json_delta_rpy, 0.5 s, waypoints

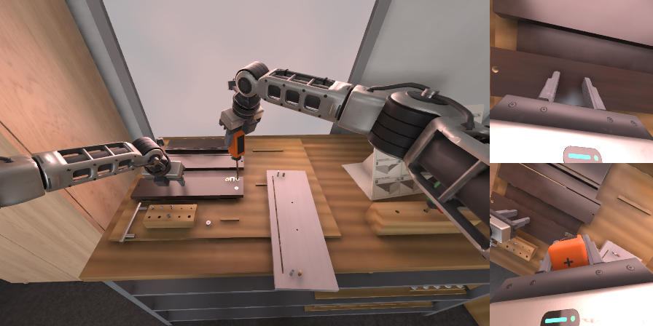R 605 -27 215, 30 21 -93, 57 -82 0, 42. L 596 192 54, 36 -5 -93, -14 -99 0, 44. Base. Camera 120 -9 542, 75 -7 -66, -10 -99 0

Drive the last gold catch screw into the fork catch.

{"right": {"position": {"x": 2.7, "y": 0.5, "z": -1.0}, "rotation": {"roll": 0.1, "pitch": 0.0, "yaw": 0.0}, "grip": 0.29}, "left": {"position": {"x": -1.9, "y": 1.2, "z": -18.0}, "rotation": {"roll": 0.1, "pitch": 1.0, "yaw": 0.4}}}
